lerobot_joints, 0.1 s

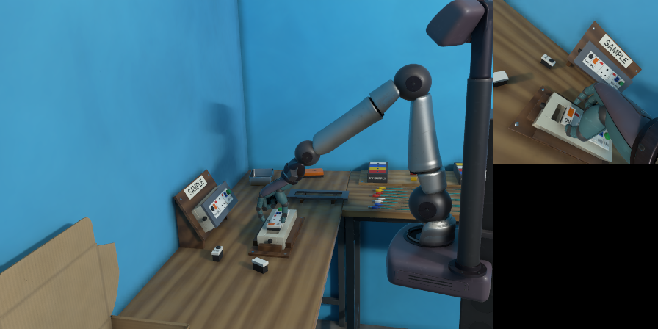R joints -3 9 13 115 -8 19 9, 501 133 885, 0 1 -100, 97 23 0, 32, tips 14 15 124, 15 79 126, 6 45 63, -10 42 56, -22 42 51. Torso joints 528. Base. Camera -152 1365 1465, 49 -83 -28, -87 -49 -7
{"j1.pos": -3.0, "j2.pos": 9.5, "j3.pos": 13.0, "j4.pos": 115.0, "j5.pos": -8.4, "j6.pos": 18.8, "j7.pos": 8.8, "grip.pos": 33, "thumb_x.pos": 14.1, "thumb_y.pos": 15.3, "thumb_z.pos": 124.4, "index_x.pos": 14.7, "index_y.pos": 78.5, "index_z.pos": 125.5, "middle_x.pos": 6.5, "middle_y.pos": 45.2, "middle_z.pos": 63.1, "ring_x.pos": -10.3, "ring_y.pos": 41.9, "ring_z.pos": 56.3, "little_x.pos": -21.7, "little_y.pos": 41.6, "little_z.pos": 51.2, "t1.pos": 528.4, "forward.pos": 0.0, "left.pos": 0.0, "turn_left.pos": 0.0}

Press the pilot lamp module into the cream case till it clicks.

{"j1.pos": -3.4, "j2.pos": 12.5, "j3.pos": 12.9, "j4.pos": 110.5, "j5.pos": -8.8, "j6.pos": 20.5, "j7.pos": 8.5, "grip.pos": 38, "thumb_x.pos": 14.1, "thumb_y.pos": 11.5, "thumb_z.pos": 124.4, "index_x.pos": 14.8, "index_y.pos": 80.7, "index_z.pos": 125.5, "middle_x.pos": 6.5, "middle_y.pos": 45.0, "middle_z.pos": 69.5, "ring_x.pos": -10.3, "ring_y.pos": 40.8, "ring_z.pos": 62.1, "little_x.pos": -21.2, "little_y.pos": 40.0, "little_z.pos": 55.8, "t1.pos": 528.4, "forward.pos": -0.1, "left.pos": -0.1, "turn_left.pos": 0.0}
